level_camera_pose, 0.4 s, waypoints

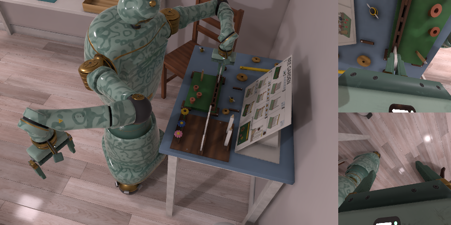R -343 811 474, 0 100 0, -59 0 -81, 110. L 285 943 1086, 0 100 0, -97 0 26, 5. Base. Camera 1038, 2 76 65, 100 -3 0
R414703368500600500441500419110 L571736521500600500403500526005 B500500500

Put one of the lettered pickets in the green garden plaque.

L571738522500600500403500526000
